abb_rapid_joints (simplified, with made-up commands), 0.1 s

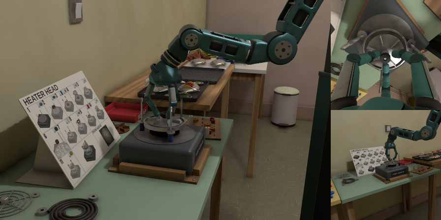R joints 26 18 86 -7 -65 -170, 496 -218 159, 0 0 -100, -81 58 0, 33, tips 0 -25 153, 22 12 152, -22 13 152. Torso joints 839. Base. Camera 1060 747 517, -48 -82 -30, -87 50 1
MoveAbsJ [26.2,17.9,86.4,-6.8,-64.8,-169.7], v10, fine, tool0;
g_MoveTo 33.5;
Set_thumb [0.0,-25.2,152.5];
Set_index [21.6,12.4,151.9];
Set_middle [-21.7,12.5,152.0];
Set_torso [839.4];
Set_base [0.0,0.0,0.0];

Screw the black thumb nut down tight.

MoveAbsJ [26.1,17.9,86.3,-7.4,-64.9,-168.8], v30, fine, tool0;
g_MoveTo 26.3;
Set_thumb [0.0,-20.2,152.5];
Set_index [18.5,10.4,152.9];
Set_middle [-18.7,10.5,153.0];
Set_base [0.2,0.0,0.0];
